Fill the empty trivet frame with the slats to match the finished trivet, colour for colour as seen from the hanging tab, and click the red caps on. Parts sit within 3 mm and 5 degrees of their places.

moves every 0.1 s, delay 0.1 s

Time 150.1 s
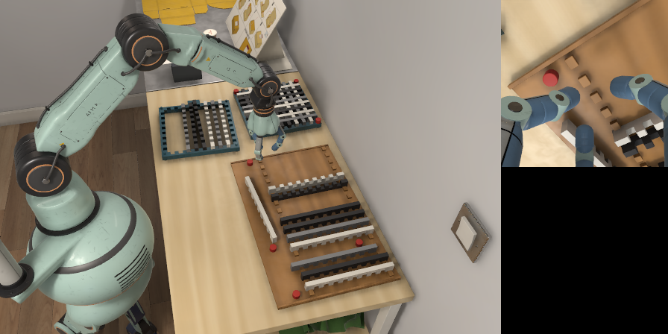C546 R509745509502600501564499423038t500487646i529517646m471517646e436637484

R542502474499518500500
R542503474500518500500
R540504475500517500500
R538505476500516500500
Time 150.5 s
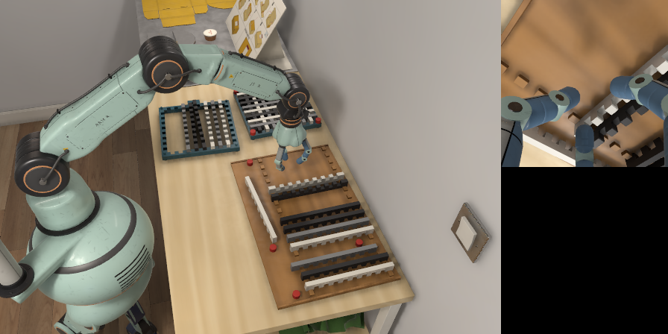C546 R527746497501600500541500409038t500487646i529517646m471517646e447648478

R532507480500514500500
R521512487500509499500
R511514493500505499500
R504509498
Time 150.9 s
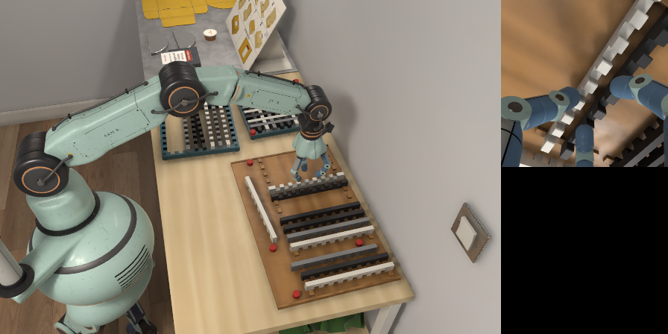C546 R538750489501600500525500403038t500487646i529517646m471517646e456661473

hold
hold
R499505500
R498511500499500501500
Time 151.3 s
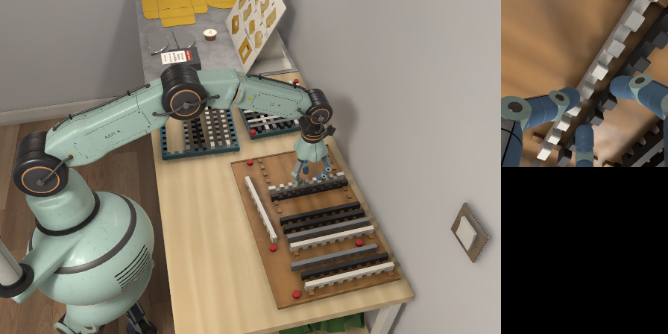C546 R539751489501600500524500403038t500487646i529517646m471517646e457663472

R499512500
R500510500500500500500
R500507500
R500505500
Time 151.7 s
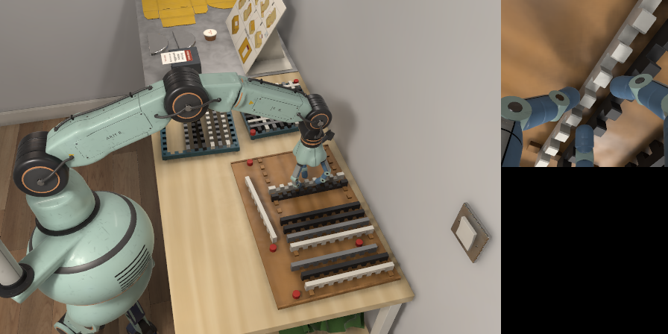C546 R538756489500600499524499403038t500487646i529517646m471517646e458665473

R500503500
hold
hold
hold
